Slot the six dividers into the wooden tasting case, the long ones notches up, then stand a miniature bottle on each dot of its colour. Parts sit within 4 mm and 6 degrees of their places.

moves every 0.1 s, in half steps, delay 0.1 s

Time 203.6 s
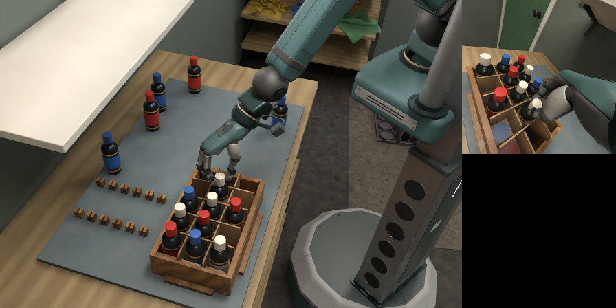C543 R501683425503598479403498476017t515530624i521561625m504561625e579568476

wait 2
R501500503500500500500t500506499i500497499
Rt500502500i500499500m500499500
R500498500t500499500i500501500m500501500
Rt500497500i500503500m500503500
Rt500495500i500505500m500505500
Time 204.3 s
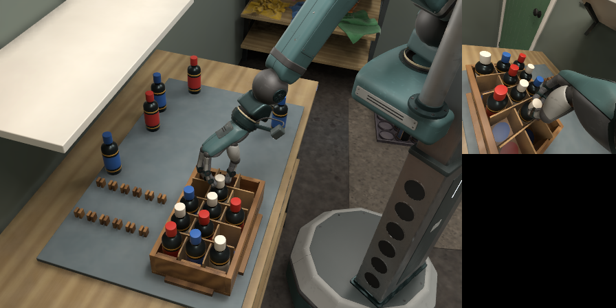C543 R501684425503598479403497476017t515529625i521562626m504561625e578569475

Rt500493500i500508500m500508500
Rt500497500i500506500
hold
hold
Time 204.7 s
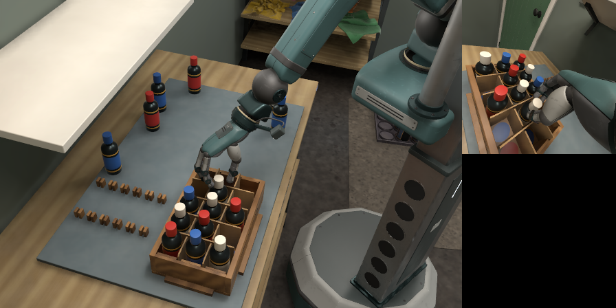C543 R501684425503598479403497476031t515523625i521569626m504569625e578569475

hold
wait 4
R502484501
R500468506
R495466535502504501500
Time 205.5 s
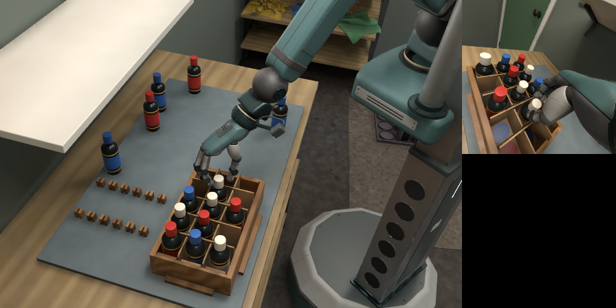C543 R501682425503598479403498476032t515524624i521570626m504570626e579568476

R489476567504508501500
R484486592504512501500
R480494606504514500500
R481498611506514500500
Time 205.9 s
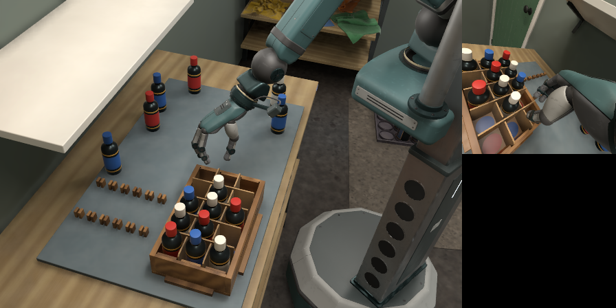C543 R499677440501598481402497482032t515524624i521570626m504570626e581564482

R480498612506514500500
R479498614506516500500
R479500614506516500500
R479500614506516500500
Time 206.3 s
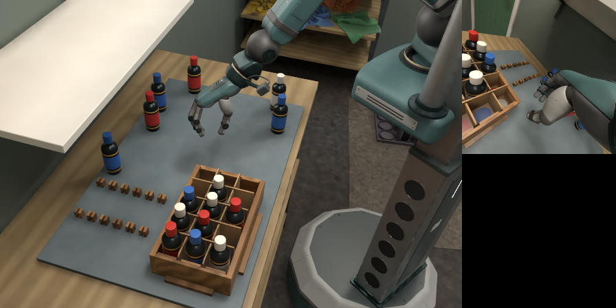C543 R495677460499599485400498491032t515524624i521570626m504570626e581561491

R479498614506516500500
R479498614506516500500
R479498614506516500500
R479498614507514498500
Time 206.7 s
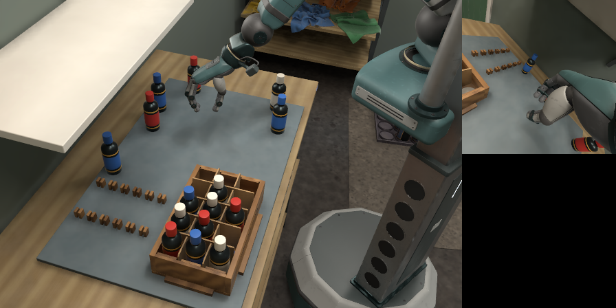C543 R491677486497599489400498504032t515524624i521570626m504570626e580560499

R479498614505514498500
R479500614505516498500
R479500614504516500500
R481500615505514498500
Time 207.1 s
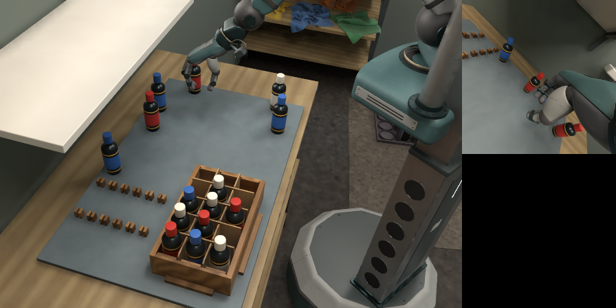C543 R487677506498600492401499513032t515524624i521570626m504570626e578561508

R481498615505514498500
R479498614506512500500
R480498612506512500500
R482498613505512498500
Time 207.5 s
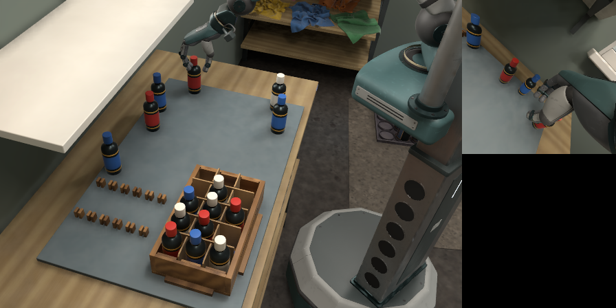C543 R482677532498600497403499524032t515524624i521570626m504570626e576564517

R483498609503512497500
R485500593503510497500
R490502571503506499500
R495504541
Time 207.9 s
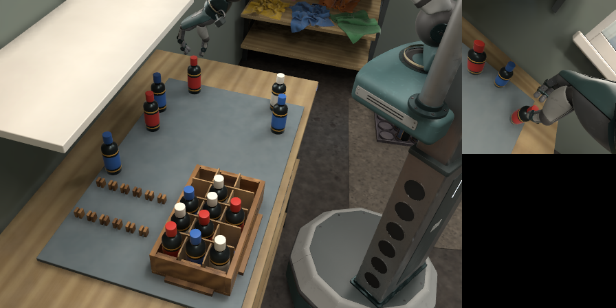C543 R479676552500600499405501532032t515524624i521570626m504570626e573569525

R500510517502502501500
hold
hold
R500500500
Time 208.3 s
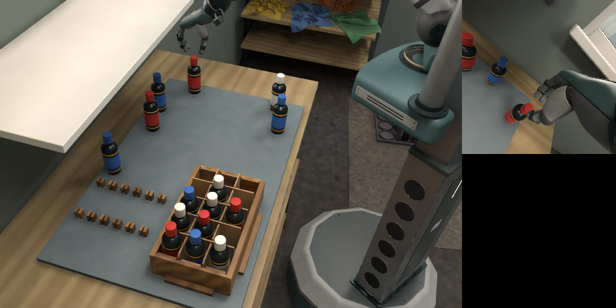C543 R479678556500600500406500533032t515524624i521570626m504570626e572571527

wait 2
R500510500
R500520500t500506500i500494500m500494500
R500530500
R500534500t500506500i500494500
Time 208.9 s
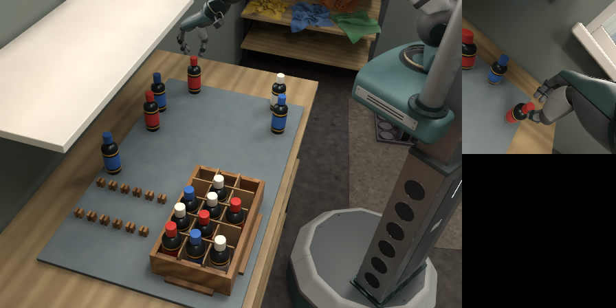C543 R478681556500600500406500533027t515526625i521568626m504568626e572572528

R500530500t500505500i500494500m500494500
R500524500t500504500i500494500m500494500
R500514500t500499500i500499500m500494500
Rt501503499i500497499m500499499
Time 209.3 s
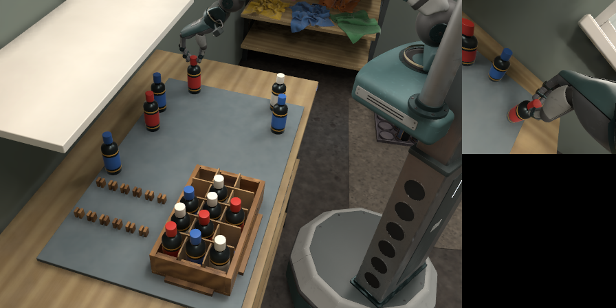C543 R478686556500600500406500533017t515530625i522562626m504562626e569575528

Rt501508498i499496499
Rt501510497i499495498
Rt500508498
Rm501498499
hold
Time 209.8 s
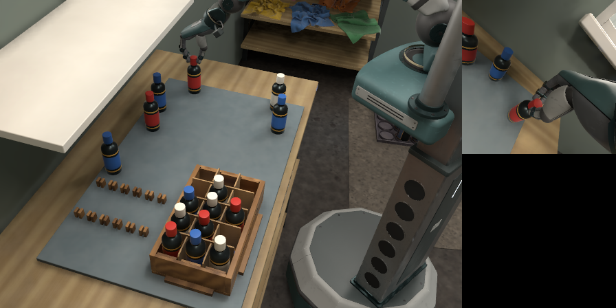C543 R478687556500600500406500533016t515531624i521562625m504562625e569575529

Ri500495499
hold
hold
R500486496500498500500
R502472484i499494498
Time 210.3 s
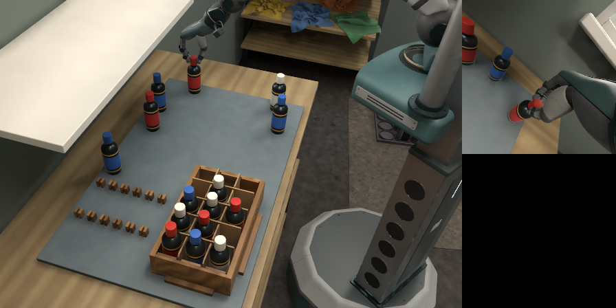C543 R478687556500600500406500533016t515531624i521562626m504562625e569575529

R504466452500492500500t501508498
R506470417500486500500
R508472396500482500500
R509472388500480500500
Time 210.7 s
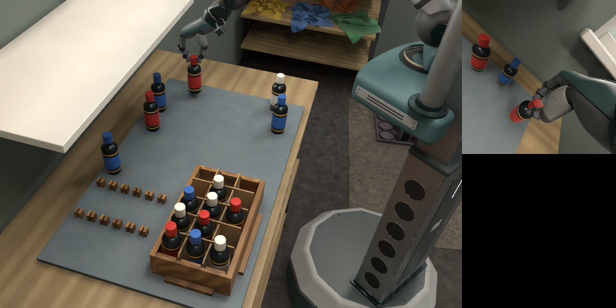C543 R479682549500600500404500529016t515531624i521562626m504562625e572571524

R510472386500480500500
R511472384500480500500
R509470381498480499500
R509472381498480499500
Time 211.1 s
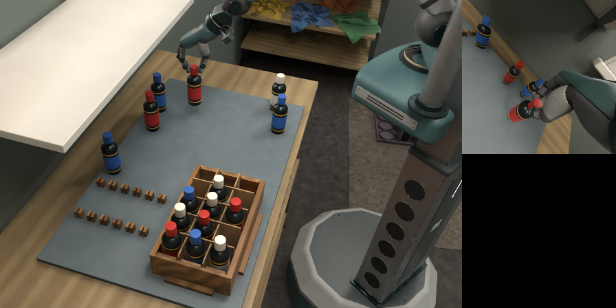C543 R481676523500600500401500513016t515531624i521562625m504562625e575564514

R511472382500478500500
R509472383500478500500
R509472383500478500500
R509472381498478499500
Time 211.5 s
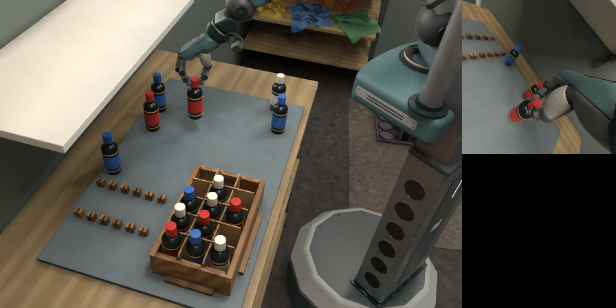C543 R483670500500600500400500498016t515531624i521562625m504562625e579561505

R511472382498480499500
R511472382498480499500
R511476382500478500500
R512480380500478500500
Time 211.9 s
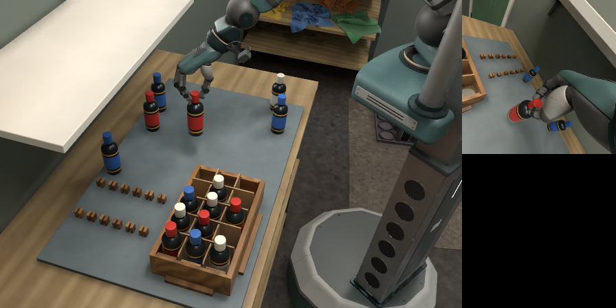C543 R484665479500600500401500485016t515531624i521562625m504562625e582559497

R512484380500480500500
R512488380500480500500
R512492380500480500500
R511496384500480500500
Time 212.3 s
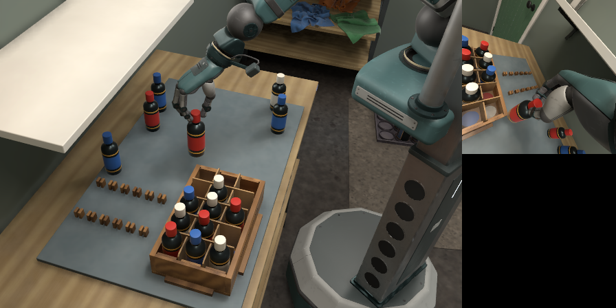C543 R486661452500600500405500467016t515531624i521562625m504562625e582560488

R510496401499484502500
R509498422497488501500
R506500451
R503504475500496500500
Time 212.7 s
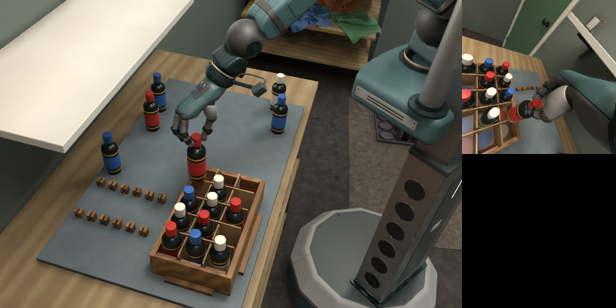C543 R488660432500600500410500456016t515531624i521562625m504562625e581564481

R503504493500498500500
hold
hold
R500498500
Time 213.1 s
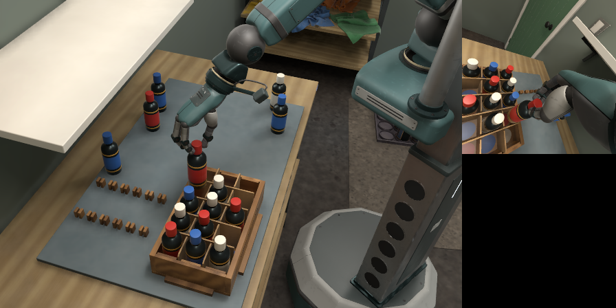C543 R488661428500600500411500455016t515531624i521562625m504562625e581565479

hold
hold
hold
R502508501498502499500
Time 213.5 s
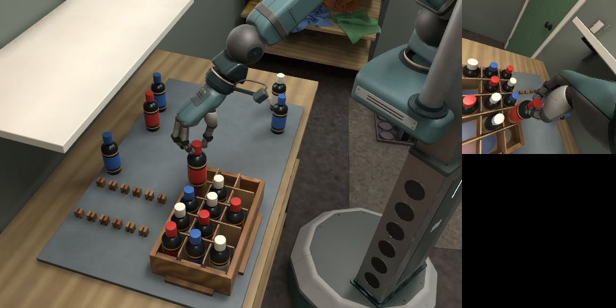C543 R488661428500600500411500455016t515531624i521562625m504562625e581565479

R501522503496506499500
R499540502
R499554502
R502562501
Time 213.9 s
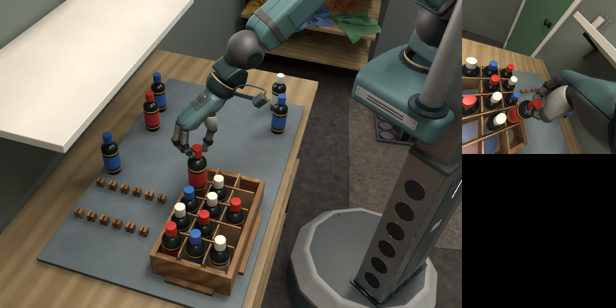C543 R488666428501600498410500457016t515531624i521562625m504562625e579566479

R502564501
R502554501
R501544503
R501532503
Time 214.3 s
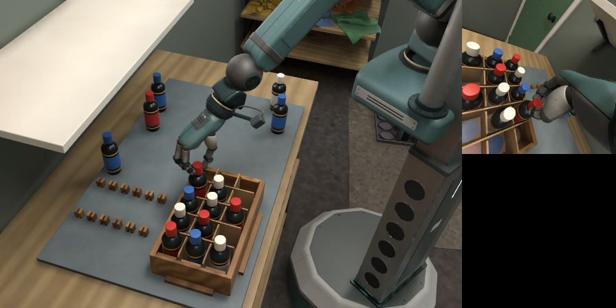C543 R489677428501600499410500457016t515531624i521562625m504562625e575572476

R500524500
R500512500
hold
R502498501
